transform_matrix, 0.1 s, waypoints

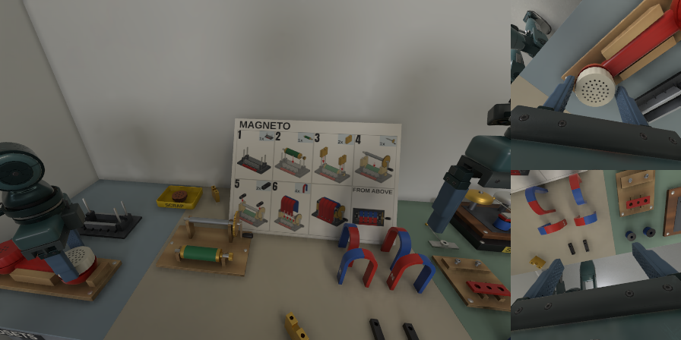R 366 -276 1031, 0 0 -100, 0 -100 0, 110. L 347 400 883, 1 0 -100, 81 59 1, 66. Base. Camera 120 11 1235, 87 10 -49, 12 -99 0
right matrix: 1.000 0.000 -0.001 0.366 0.000 -1.000 0.000 -0.276 -0.001 0.000 -1.000 1.031; gripper: 0.110
left matrix: -0.588 0.809 0.012 0.347 0.809 0.588 0.000 0.400 -0.008 0.010 -1.000 0.883; gripper: 0.066
base: 0.000 0.000 0.000

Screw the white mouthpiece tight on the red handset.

left matrix: -0.657 0.754 0.012 0.347 0.754 0.657 0.001 0.399 -0.008 0.010 -1.000 0.883
